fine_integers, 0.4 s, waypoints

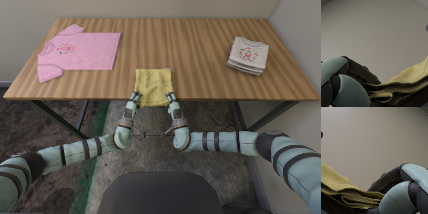R 501 -33 13, 88 30 -37, 39 -1 92, 21, tips 13 22 105, 18 55 105, 3 56 105. L 502 94 13, 87 -32 -37, -39 0 -92, 24, tips 13 -20 104, 18 -55 105, 4 -58 105. Base. Head 0 52. Camera 129 0 558, 52 0 -86, 0 -100 0
50089,-3264,1257,14013,17003,12652,2132,1304,2153,10467,1758,5531,10531,337,5560,10525,50245,9384,1264,-13774,17219,-12810,2380,1325,-2029,10428,1786,-5516,10549,362,-5822,10488,0,0,0,0,9061

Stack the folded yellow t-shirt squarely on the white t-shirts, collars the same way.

49892,-3311,1089,14014,17002,12648,632,1359,3152,10269,1757,4754,10436,337,5017,10435,50047,9415,1056,-13769,17221,-12806,1165,1259,-2646,10431,1786,-4762,10555,364,-5175,10491,10,2,1,-19,9061
